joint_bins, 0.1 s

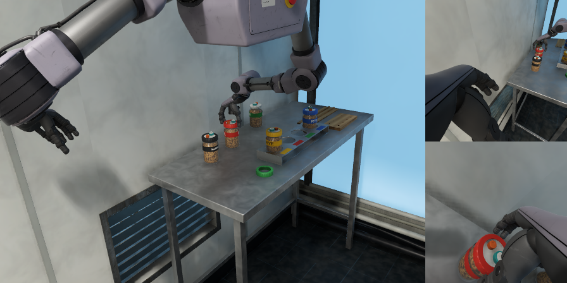R joints -9 24 89 21 -44 5, 424 -432 116, -1 0 -100, 100 -6 -1, 78, tips 14 0 124, 25 93 125, 5 93 125, -11 40 66, -27 37 60. L joints -16 66 116 102 -58 -19, 352 331 322, -31 -39 -87, -77 63 -2, 87, tips 15 4 124, 25 -97 126, 5 -98 126, -15 -98 121, -38 -95 107. Torso joints 742. Base. Camera -559 744 687, 63 -67 -39, -75 -66 -7

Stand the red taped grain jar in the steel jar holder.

135 136 121 166 115 75 208 128 128 128 128 128 128 128 128 128 128 128 128 128 128 128 128 128 128 128 128 128 231 128 128 128 128 128 128 128 128 128 128 128 128 128 128 128 128 128 128 128
